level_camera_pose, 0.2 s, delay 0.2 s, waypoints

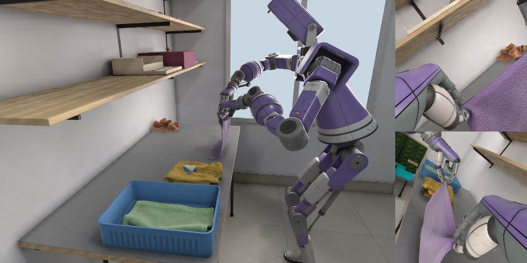R 158 349 1450, -16 96 -22, -57 -28 -77, 0, tips 16 41 123, 23 55 126, 7 45 62, -10 43 56. L 108 350 1217, -37 91 21, 79 42 -44, 0, tips 15 -40 123, 18 -55 124, 6 -45 63, -10 -43 56. Base. Camera 569, -1 32 95, 100 3 0
R539587612484596478443472423000t500500500i500500500m500500500r500500500 L527588554463591521579542456000t500500500i500500500m500500500r500500500 B500500500

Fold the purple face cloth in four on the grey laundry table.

R541588612485597479445474421000t501516493i497482491m500499500 L529588554463591521579542456000t502486495i502516493
